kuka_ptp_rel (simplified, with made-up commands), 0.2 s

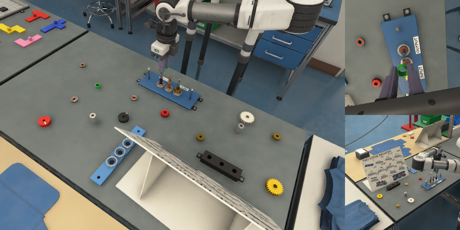R joints -59 98 95 137 89 80 12, 567 -53 116, 0 0 -100, -100 -1 0, 18. Torso joints 672. Base. Camera 1132 273 662, -56 -26 -79, -52 85 9

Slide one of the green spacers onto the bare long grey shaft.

PTP_REL {A1 1.71, A2 -0.10, A3 0.51, A4 0.13, A5 0.22, A6 0.09, A7 -1.40}
GRIP(0.0)
